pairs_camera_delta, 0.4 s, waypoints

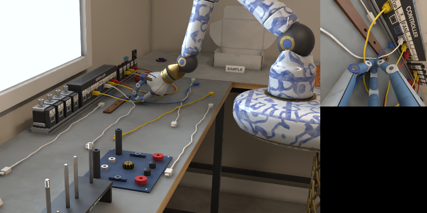R -87 -32 1759, -72 48 50, 8 -65 75, 0, tips 0 -6 148, 4 4 149, -6 5 149. Base. Camera 527, 2 -95 -31

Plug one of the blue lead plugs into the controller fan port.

position x=+0 y=-22 z=-12 rotation rx=+0.0 ry=+0.2 rz=-0.1 thumb thumb_x=+0 thumb_y=+9 thumb_z=-4 index index_x=-10 index_y=-8 index_z=-6 middle middle_x=+11 middle_y=-7 middle_z=-6 | base forward=+0 left=+0 turn_left=+0.0
